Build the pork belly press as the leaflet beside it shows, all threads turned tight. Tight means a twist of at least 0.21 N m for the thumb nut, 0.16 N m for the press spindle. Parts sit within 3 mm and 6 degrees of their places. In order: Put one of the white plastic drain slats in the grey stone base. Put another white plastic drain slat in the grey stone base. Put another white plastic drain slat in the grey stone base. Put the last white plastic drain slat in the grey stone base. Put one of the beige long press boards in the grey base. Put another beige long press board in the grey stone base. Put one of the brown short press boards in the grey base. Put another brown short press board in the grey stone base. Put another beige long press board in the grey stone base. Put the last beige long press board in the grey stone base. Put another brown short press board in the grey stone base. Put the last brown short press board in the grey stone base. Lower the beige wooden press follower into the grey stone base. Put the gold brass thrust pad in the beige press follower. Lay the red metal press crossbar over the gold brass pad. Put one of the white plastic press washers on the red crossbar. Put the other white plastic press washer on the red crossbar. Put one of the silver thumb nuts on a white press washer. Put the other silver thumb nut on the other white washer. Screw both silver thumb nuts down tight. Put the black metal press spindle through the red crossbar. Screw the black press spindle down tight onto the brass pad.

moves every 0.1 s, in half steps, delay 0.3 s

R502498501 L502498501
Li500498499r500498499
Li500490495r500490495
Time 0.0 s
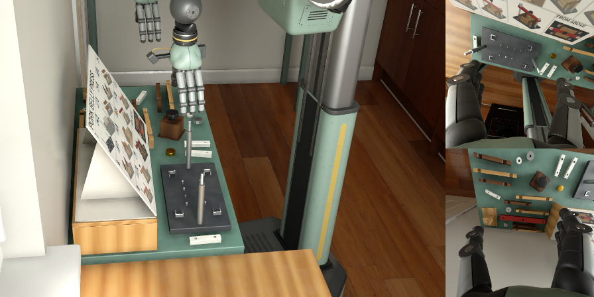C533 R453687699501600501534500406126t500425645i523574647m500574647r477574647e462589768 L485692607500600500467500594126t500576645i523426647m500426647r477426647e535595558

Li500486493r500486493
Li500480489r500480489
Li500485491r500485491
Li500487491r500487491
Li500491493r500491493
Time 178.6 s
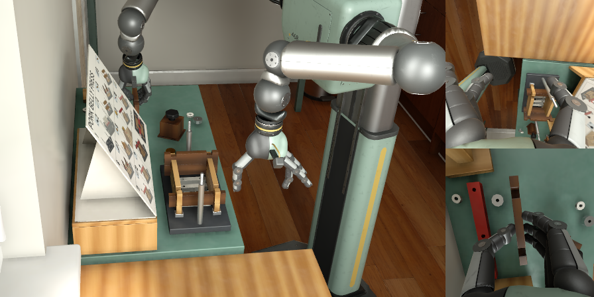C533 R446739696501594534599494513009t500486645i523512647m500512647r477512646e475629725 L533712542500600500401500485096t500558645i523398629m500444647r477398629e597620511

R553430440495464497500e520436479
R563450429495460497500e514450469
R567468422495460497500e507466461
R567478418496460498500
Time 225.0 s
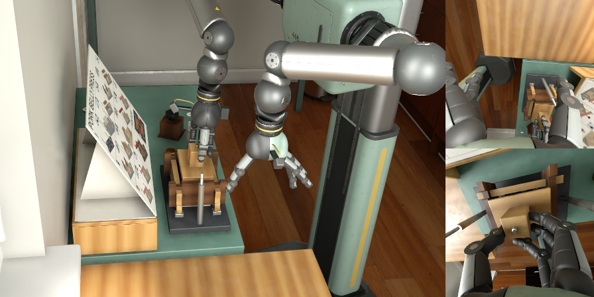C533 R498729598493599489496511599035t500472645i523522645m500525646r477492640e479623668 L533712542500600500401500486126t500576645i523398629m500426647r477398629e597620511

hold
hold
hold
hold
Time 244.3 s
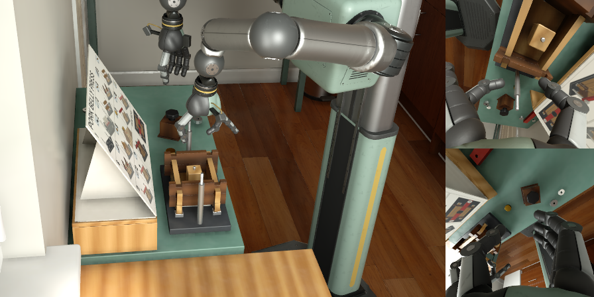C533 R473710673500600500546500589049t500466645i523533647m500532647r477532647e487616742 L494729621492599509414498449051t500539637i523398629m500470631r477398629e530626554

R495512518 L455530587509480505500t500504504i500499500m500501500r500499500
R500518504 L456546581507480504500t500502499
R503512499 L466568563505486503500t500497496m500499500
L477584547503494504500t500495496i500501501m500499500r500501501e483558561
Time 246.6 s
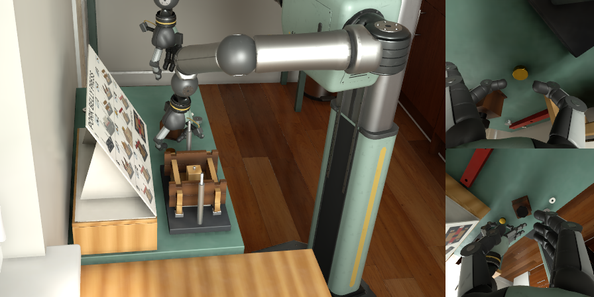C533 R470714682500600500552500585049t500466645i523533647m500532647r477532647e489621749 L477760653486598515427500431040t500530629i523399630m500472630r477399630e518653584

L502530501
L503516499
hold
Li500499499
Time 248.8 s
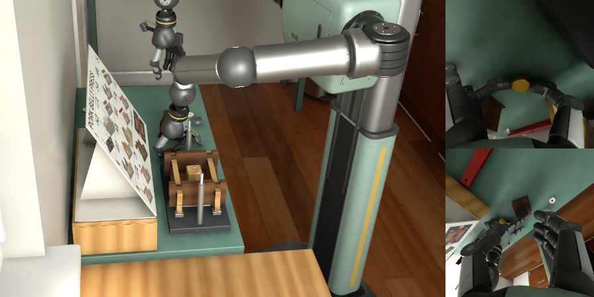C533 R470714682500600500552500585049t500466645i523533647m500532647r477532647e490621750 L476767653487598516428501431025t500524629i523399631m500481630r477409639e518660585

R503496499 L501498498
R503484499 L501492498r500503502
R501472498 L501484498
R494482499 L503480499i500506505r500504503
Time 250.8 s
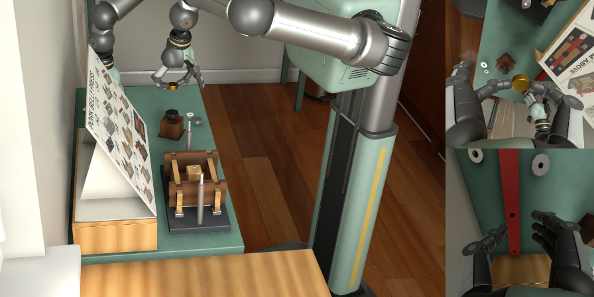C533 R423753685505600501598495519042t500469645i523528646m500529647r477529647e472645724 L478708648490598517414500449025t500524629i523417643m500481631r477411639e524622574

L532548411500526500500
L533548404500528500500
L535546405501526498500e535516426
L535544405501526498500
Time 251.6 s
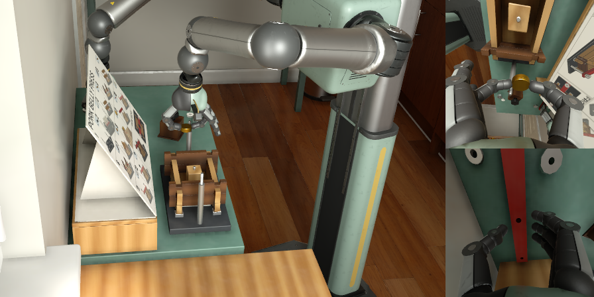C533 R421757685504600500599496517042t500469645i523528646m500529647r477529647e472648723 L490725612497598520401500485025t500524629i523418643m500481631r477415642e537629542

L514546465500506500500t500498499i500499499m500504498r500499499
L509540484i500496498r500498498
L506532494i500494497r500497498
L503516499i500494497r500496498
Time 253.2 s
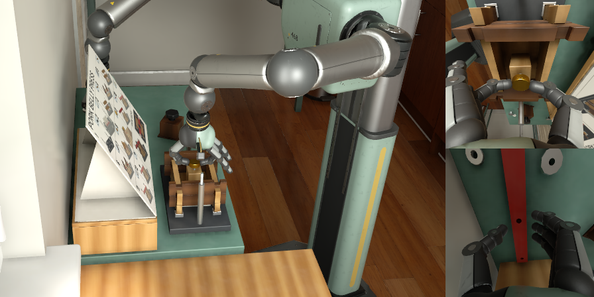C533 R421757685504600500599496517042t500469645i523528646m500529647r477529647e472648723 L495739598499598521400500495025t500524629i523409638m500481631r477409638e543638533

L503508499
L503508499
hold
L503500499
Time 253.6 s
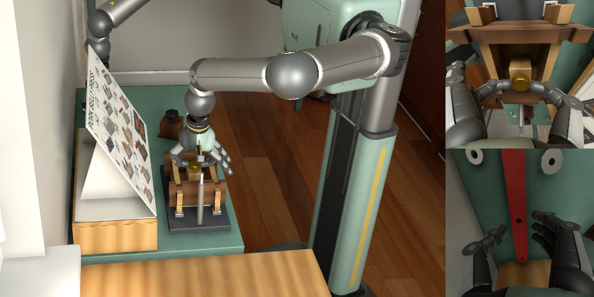C533 R421757685504600500599496517042t500469645i523528646m500529647r477529647e472648723 L495741598498598521400500495025t500524629i523408638m500481631r477409638e542638533

hold
Li500502501m500505498
Lt500497499i500503502r500501500
Lt500499500i500501501m500503499
Lt500500499i500498499m500501500r500499500
Lt500501500i500498499m500499500
hold
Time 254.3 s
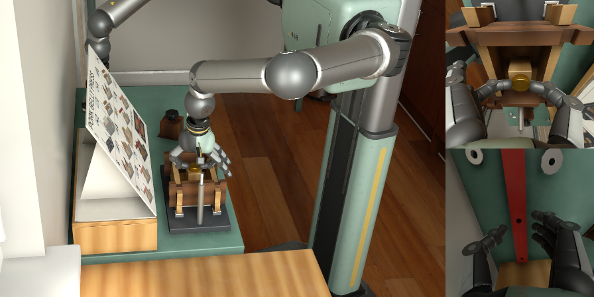C533 R421757685504600500599496517042t500469645i523528646m500529647r477529647e472648723 L495742598498598521400499495025t500524629i523410639m500481631r477410639e542638534

Lt500501500m500499500
Lt500502500m500498500r500499499
Lt500506500i500500499m500494500r500498498
Lt500507500i500495496m500492500r500496497
Lt500504500i500492494r500495496
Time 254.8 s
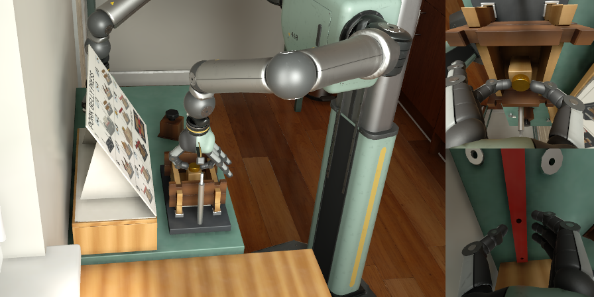C533 R421757685504600500599496517042t500469645i523528646m500529647r477529647e472648723 L495742598498598521400499495028t500526629i523408638m500479631r477409639e542638534

Lt500501500i500491493r500488490
Li500494495r500490492
Lr500490492
Li500498498r500494495
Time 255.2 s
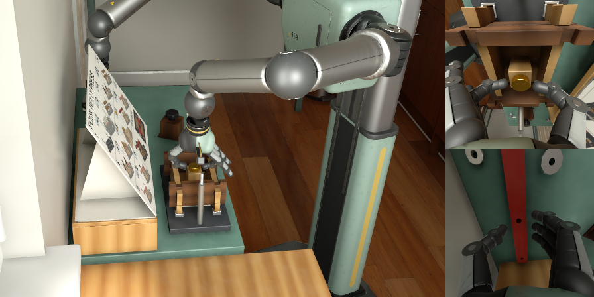C533 R421757685504600500599496517042t500469645i523528646m500529647r477529647e472648723 L495742598498598521400499495041t500531629i523403634m500472631r477408638e542638534

Lr500496496
Li500499499r500498498
hold
Lr500497497
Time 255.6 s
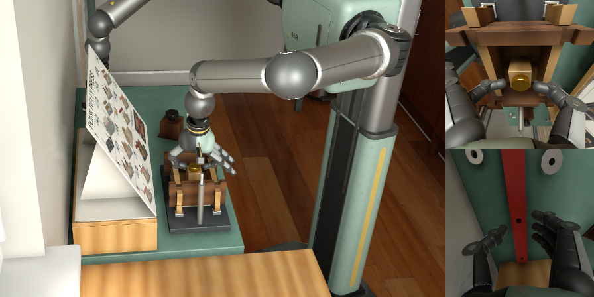C533 R421757685504600500599496517042t500469645i523528646m500529647r477529647e472648723 L495742598498598521400499495041t500530629i523398630m500471631r477399631e542638534

R504506500
R504522500501502498500
R504532502503504499500t500503500i500497500m500496500r500497500
R502532501t500505500i500495500m500495500r500495500 L503500499
R503522499m500495500r500495500
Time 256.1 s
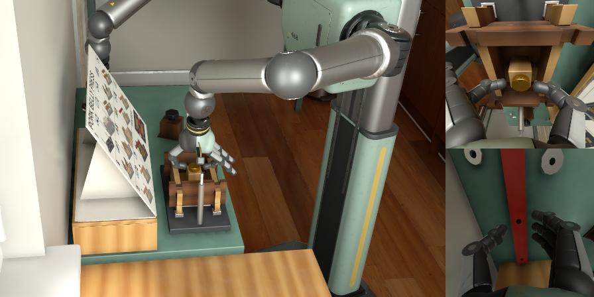C533 R421760685504600500599496516042t500469645i523528646m500529647r477529647e472650722 L495742598498598521400499495041t500530629i523398629m500471631r477400631e542638534

R503508499t500505500i500495500m500495500r500495500
Rt500505500i500495500m500495500r500495500
Rt500505500i500495500m500495500r500495500
Rt500499500i500495500m500495500r500495500
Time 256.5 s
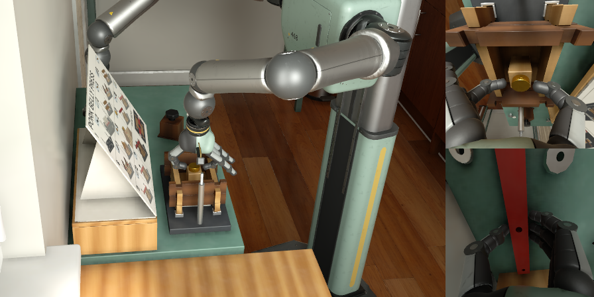C533 R421765685504600501599496515032t500474645i523524646m500524647r477524647e471653720 L495742598498598521400499495041t500530629i523398629m500471631r477400631e542638534

R504498500t500504499i500499500m500498500r500498500
Rt500513496i500495498m500495498r500495498
Rt500521492i500492497m500492497r500492497
Rt500523491i500490496m500490496r500490496
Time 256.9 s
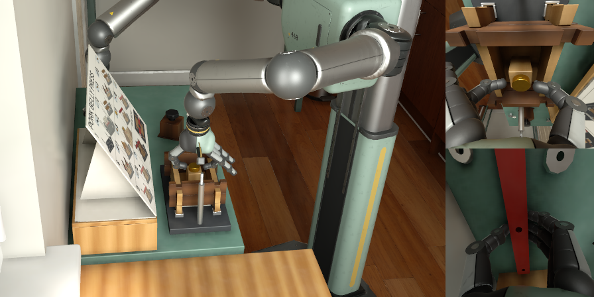C533 R421765685504600501599496515029t500474645i523520647m500520647r477521647e471653721 L495742598498598521400499495041t500530629i523398629m500471631r477400631e542638534

Ri500489497m500489497
Rr500489497
R504496500
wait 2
R504478502 L503482499
R504458502 L504468497
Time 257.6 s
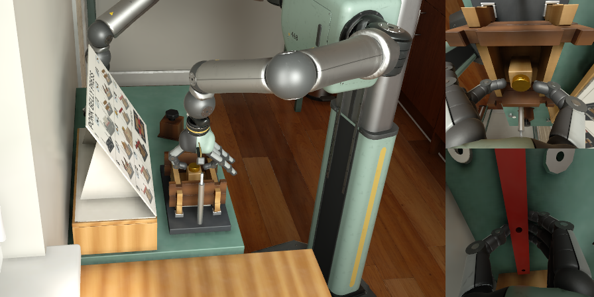C533 R422765685504600501599496515026t500476644i523520646m500520647r477520646e471653721 L495742598498598521400499495041t500530629i523398629m500471631r477400631e542638534

R501430498 L510464490
R504408497 L519470476497500501500
R504394497 L533468459496500500500
R504388500 L542464443494500499500
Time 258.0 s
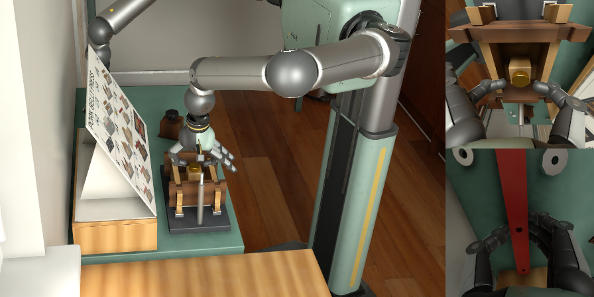C533 R422760686504600501599496515026t500476644i523520647m500520647r477521647e472648724 L495738598498598521400499495041t500530629i523398629m500471631r477400631e544635532

R505386498e507446504 L550460432492500498500
R505386498e509444500 L557458424491500500500
R513388500e512438502 L559458420491500500500e572466464
R523392503e520430506 L559458420490500497500
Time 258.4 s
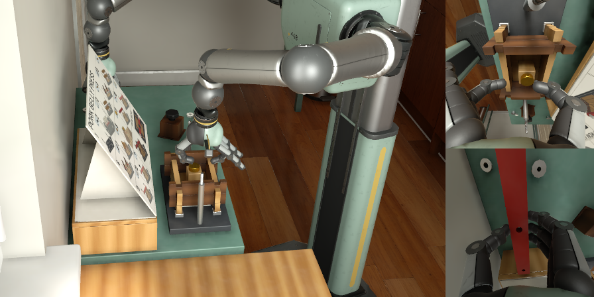C533 R422737686504600501599496515026t500476644i523520647m500520647r477521647e474637728 L502731588499598518400499495041t500530629i523398629m500471631r477400631e554630525

R544400508e526432519 L559458420490500497500
R564416512e536438535 L559462420491500500500
R585440514e542454550 L560462421489500499500
R599460515e539480558 L560462423489500499500
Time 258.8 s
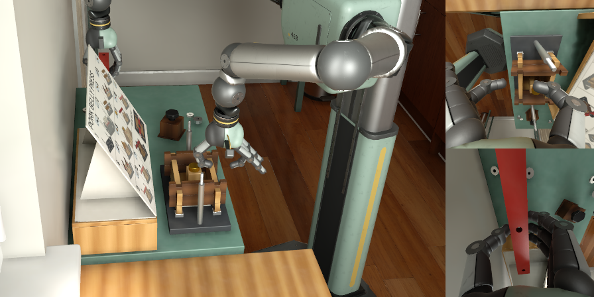C533 R425714686504600501599496515026t500476644i523520647m500520647r477521647e479622732 L514722570499599511400500495041t500530629i523398629m500471631r477400631e571623517

R606476509e539488555 L554466429492500498500
R607482499e535486544 L547470434492500498500
R606486484e526490528 L536480449e543494496
R604488467e514490512 L526490464496500498500e530488500
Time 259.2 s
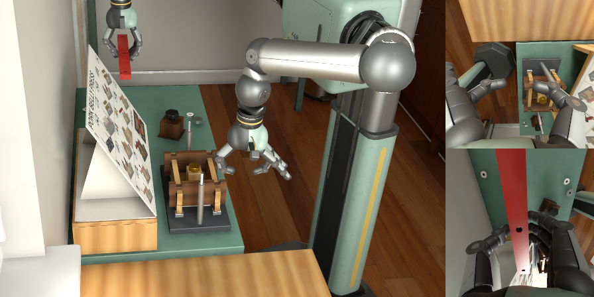C533 R444702689503600501599496515026t500476644i523520647m500520647r477521647e489616746 L527714553499600504400499495041t500530629i523398629m500471631r477400631e590622512

R593492450e498486487 L514504483e509494500
R583494434t500521492i500489496m500488496r500489496e487478466 L506514494
R573498419e477470442 L501512498
R561498408e471468423
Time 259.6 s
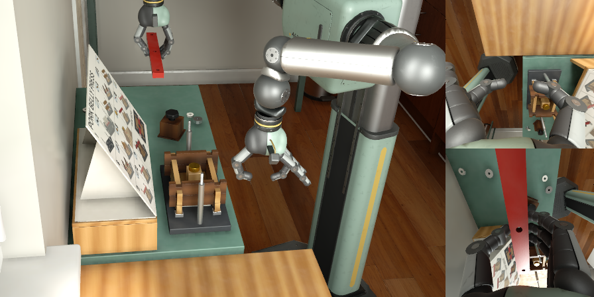C533 R466700685503600501599497515026t500476644i523520647m500520647r477521647e493613749 L534710543500600500400500495041t500530629i523398629m500471631r477400631e598621511

R551500400e468470408
R541500397e470476400
R533502395e472480392
R527504394e477488390
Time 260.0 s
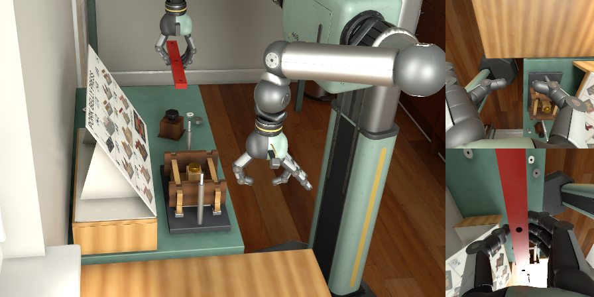C533 R481700667503600502599496515026t500476644i523520647m500520647r477521647e487607734 L533713542500600500400500495041t500530629i523398629m500471631r477400631e597622511

R524504392e483494389
R520504395e491498391
R518504394e498500390
R520504395
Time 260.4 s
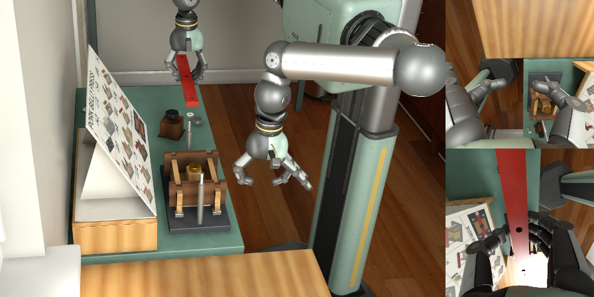C533 R488702643504600502599496515026t500476644i523520647m500520647r477520647e482603710 L534713542500600500400500495041t500530629i523398629m500471631r477400631e597622511

R522504396499502502500
R520506399
R519516406
R516528420
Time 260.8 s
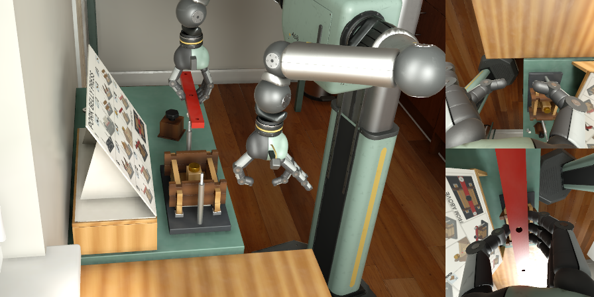C533 R492703620504600502599496515026t500476644i523520647m500520647r477520647e483604686 L534713542500600500400500495041t500530629i523398629m500471631r477400631e597622511

R510544444
R505554469
R503548490
R500532500
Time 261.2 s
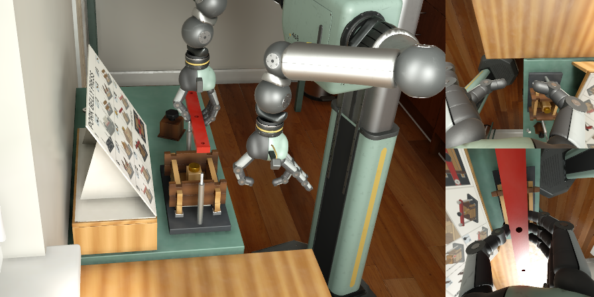C533 R495709599503600502599496514026t500476644i523520647m500520647r477520647e486610667 L534713542500600500400500495041t500530629i523398629m500471631r477400631e597621511

R500512504
R503502504
hold
hold
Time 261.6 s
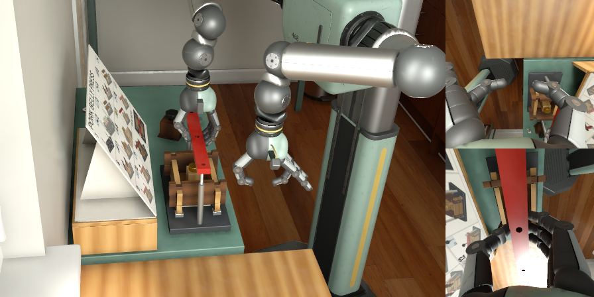C533 R496718596503600502599497514026t500476644i523520647m500520647r477520647e485615664 L534713542500600500400500495041t500530629i523398629m500471631r477400631e597621511

hold
hold
hold
hold
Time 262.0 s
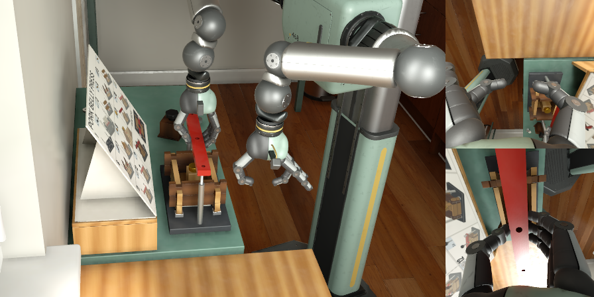C533 R496719596503600502599497514026t500476644i523520647m500520647r477520647e485615664 L534713542500600500400500495041t500530629i523398629m500471631r477400631e597622511

R499496506 L501498507
hold
hold
hold
hold
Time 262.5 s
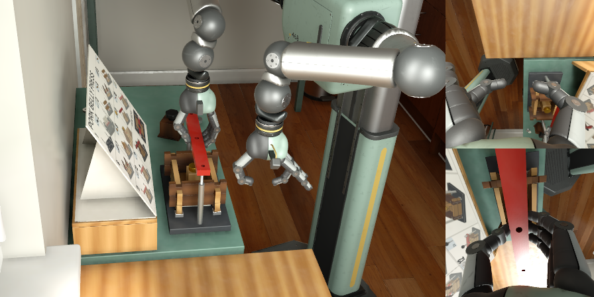C533 R495719597503600502599497514026t500476644i523520647m500520647r477520647e485615664 L534713543500600500400500495041t500530629i523398629m500471631r477400631e597621511

R500498504498498499500
R497502505
R496504507499498497500t500520493i500488496m500488495 L500498504
hold
R500502504
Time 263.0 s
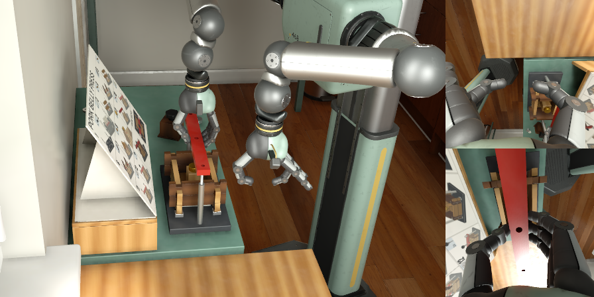C533 R495719597504600501599496515026t500476644i523520647m500520647r477520647e484616665 L534713542500600500400500495041t500530629i523398629m500471631r477400631e597621511

R503504504
R503506504
R501510503
R501496503
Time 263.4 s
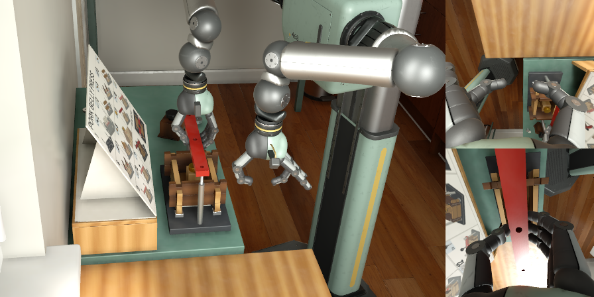C533 R495720598505600501599495515026t500476645i523520646m500520646r477520646e484616665 L533713543500600500400500495041t500530629i523398629m500471631r477400631e597621511

hold
hold
hold
hold
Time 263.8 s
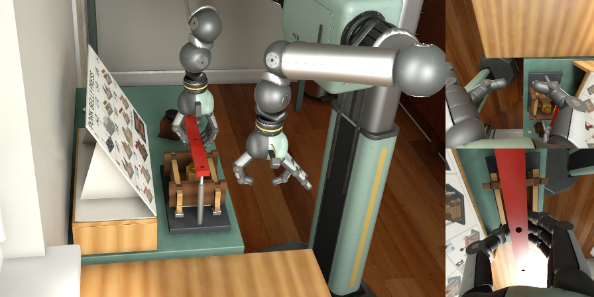C533 R495720598505600501599495515026t500476645i523520646m500520646r477520646e484616665 L533713543500600500400500495041t500530629i523398629m500471631r477400631e597621511

hold
hold
hold
R504498502
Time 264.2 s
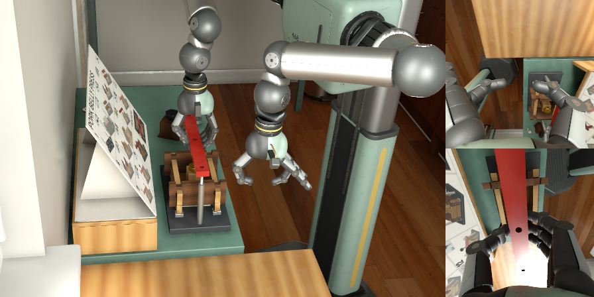C533 R495720598505600501599495515026t500476645i523520646m500520646r477520646e484616665 L533713543500600500400500495041t500530629i523398629m500471631r477400631e597621511

R504498500499502502500
hold
R504502502
R501506503
R501508503
R501508503
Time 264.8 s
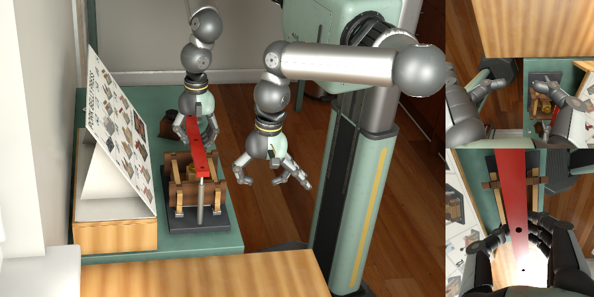C533 R495721597504600501599496515026t500476645i523520646m500520646r477520646e484617665 L533713543500600500400500495041t500530629i523398629m500471631r477400631e597621511

R503506504
R503506504
R501508503
R501508503
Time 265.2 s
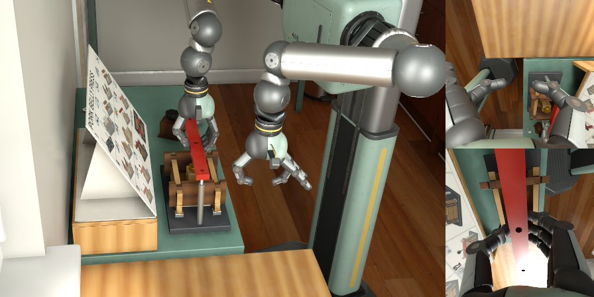C533 R495723597504600501599496515026t500476645i523520646m500520646r477520646e483618664 L533713543500600500400500495041t500530629i523398629m500471631r477400631e597621511

R501508503
R501508503
R501508503
R503506504
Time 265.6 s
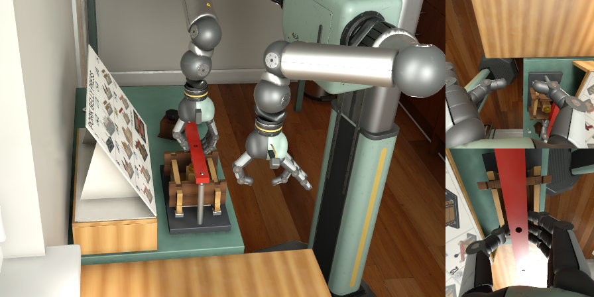C533 R495726597504600501599496515026t500476645i523520646m500520646r477520646e483620663 L533713543500600500400500495041t500530629i523398629m500471631r477400631e597621511

R503506504
R501506503
R501504503
hold
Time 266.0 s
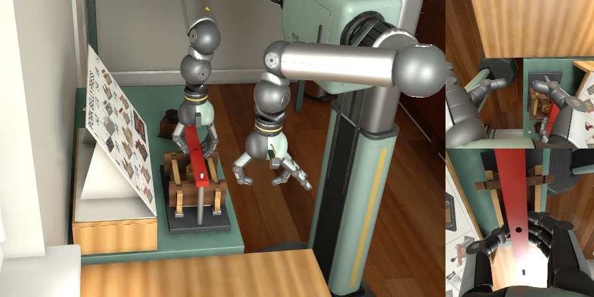C533 R495728597504600501599496515026t500476645i523520646m500520646r477520646e483622663 L533713543500600500400500495041t500530629i523398629m500471631r477400631e597621511

Rt500521492i500489496m500489497
hold
R501496503
hold
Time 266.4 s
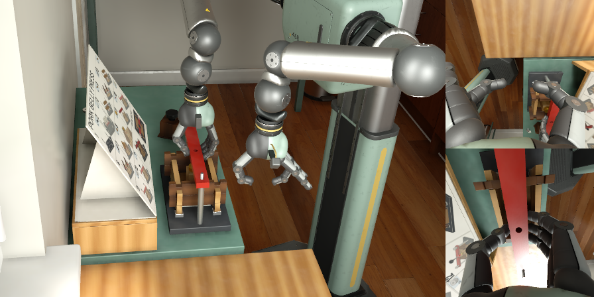C533 R495729597504600501599496515026t500476645i523520646m500520646r477520646e483622663 L533713543500600500400500495041t500530629i523398629m500471631r477400631e597621511

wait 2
R501500503t500518494i500490497m500491497r500491497
Rt500508498i500496499m500496499r500496499
Rt500499500i500501500m500501500r500501500
hold
Rt500499500m500501500
